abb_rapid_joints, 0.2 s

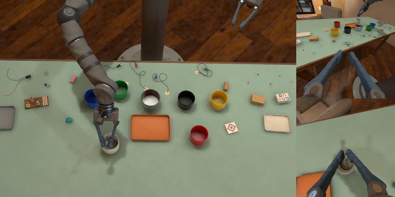R joints 87 60 -106 69 80 -53 -114, 698 -599 902, 53 -28 -80, -47 -88 0, 8. L joints -17 84 -12 127 142 -22 106, 424 228 943, 45 -79 -42, -88 -47 -5, 23. Camera 1294 -753 2422, -41 24 -88, 45 89 3
T_ROB_R: MoveAbsJ [87.3,60.3,-105.6,69.4,79.7,-53.4,-113.5], vmax, fine, tool0;
T_ROB_R: g_MoveTo 8.4;
T_ROB_L: MoveAbsJ [-16.8,84.1,-11.6,127.0,141.7,-22.3,106.5], vmax, fine, tool0;
T_ROB_L: g_MoveTo 23.1;

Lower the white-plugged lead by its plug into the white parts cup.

T_ROB_R: MoveAbsJ [84.8,58.5,-105.8,67.0,84.0,-54.0,-115.7], vmax, fine, tool0;
T_ROB_R: g_MoveTo 7.5;
T_ROB_L: MoveAbsJ [-16.7,84.1,-11.7,127.0,141.6,-22.4,106.5], vmax, fine, tool0;
